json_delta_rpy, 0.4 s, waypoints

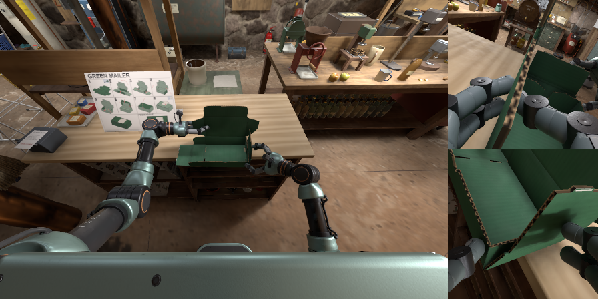R 500 -123 931, 63 62 -47, 77 -42 47, 68, tips 0 -43 145, 12 42 147, -12 41 146. L 614 79 994, 13 -98 -11, -94 -16 31, 0, tips 0 -5 139, 12 -15 144, -12 -23 145. Base. Head 0 53. Camera 122 0 1485, 60 0 -80, 0 -100 0

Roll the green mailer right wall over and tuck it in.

{"right": {"position": {"x": 14.0, "y": 12.0, "z": 0.0}, "rotation": {"roll": -8.9, "pitch": 4.8, "yaw": 10.1}, "thumb": {"thumb_x": 0.0, "thumb_y": 0.9, "thumb_z": 0.0}, "index": {"index_x": 0.0, "index_y": -0.8, "index_z": -1.0}, "middle": {"middle_x": 0.0, "middle_y": 0.1, "middle_z": 0.0}}, "left": {"position": {"x": -1.6, "y": 0.0, "z": -16.0}, "rotation": {"roll": 0.6, "pitch": 1.8, "yaw": -0.2}, "thumb": {"thumb_x": 0.0, "thumb_y": -17.9, "thumb_z": -13.0}, "index": {"index_x": 0.0, "index_y": 17.2, "index_z": -7.4}, "middle": {"middle_x": 0.0, "middle_y": 21.2, "middle_z": -7.7}}}
